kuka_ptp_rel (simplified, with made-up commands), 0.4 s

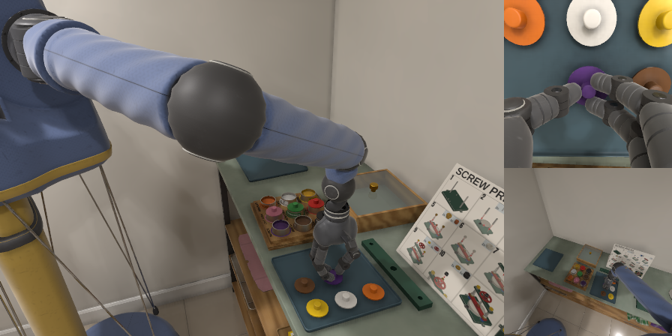R joints 85 88 -114 103 -62 -7 -50, 489 -714 40, 0 0 -100, -90 44 0, 6, tips 0 -19 175, 15 12 177, -15 8 177. Torso joints 872. Camera -100 -1162 749, 53 70 -47, 77 -63 -6

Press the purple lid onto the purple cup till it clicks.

PTP_REL {A1 2.23, A2 1.29, A3 4.46, A4 5.32, A5 -7.10, A6 -0.39, A7 4.36}
GRIP(0.0)
